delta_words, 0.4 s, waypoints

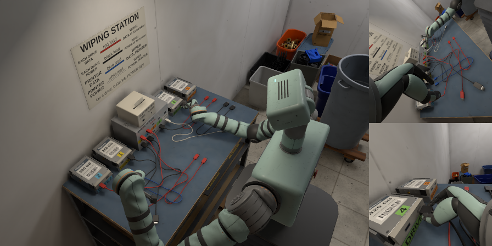R -5 1087 1199, -68 57 45, 55 -1 84, 7, tips 12 26 104, 12 55 105, 6 37 53. L -164 899 560, -17 99 2, -13 0 -99, 11, tips 13 -23 104, 13 -56 105, 5 -37 62. Base. Camera 1132, 0 71 70, 100 0 0

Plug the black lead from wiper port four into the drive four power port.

R left 4 away 2 tipaway 1 tipleft 3 close 7t503518493i503480493m500500500 L left 1 down 1t500500500i500500500m500500500 B500500500
